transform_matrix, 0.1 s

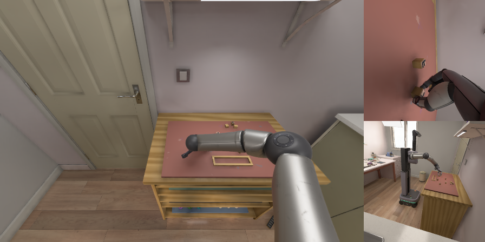R 575 -140 887, 1 -57 -82, 100 2 0, 9, tips 12 23 105, 13 53 105, 5 37 61, -8 34 54. Base. Head 0 40. Camera 136 -1 1443, 76 0 -64, 0 -100 0
matrix: -0.015 1.000 0.008 0.575 0.819 0.017 -0.574 -0.140 -0.574 -0.003 -0.819 0.887; gripper: 0.009; thumb: 0.012 0.023 0.105; index: 0.013 0.053 0.105; middle: 0.005 0.037 0.061; ring: -0.008 0.034 0.054
base: 0.000 0.000 0.000
head: 0.000 0.699

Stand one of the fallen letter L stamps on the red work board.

matrix: -0.016 1.000 0.007 0.575 0.819 0.017 -0.574 -0.139 -0.574 -0.003 -0.819 0.888; gripper: 0.006; thumb: 0.013 0.026 0.104; index: 0.013 0.051 0.105
head: 0.001 0.700
